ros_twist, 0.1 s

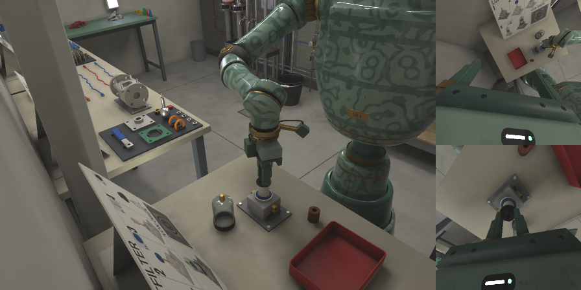R 487 -71 120, 0 0 -100, 57 82 0, 24. L 533 234 582, 32 -20 -93, -72 -69 -10, 110. Base. Camera 942 282 612, -55 -62 -56, -71 70 -8

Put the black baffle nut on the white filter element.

right_twist: {linear: {x: 0.002, y: 0.004, z: -0.002}, angular: {x: 0.01, y: 0.00, z: -1.18}}
right_gripper: {position: 0.042}
left_twist: {linear: {x: 0.000, y: 0.000, z: 0.000}, angular: {x: 0.00, y: 0.00, z: 0.00}}
left_gripper: {position: 0.110}
cmd_vel: {linear: {x: 0.000, y: 0.000}, angular: {z: 0.00}}
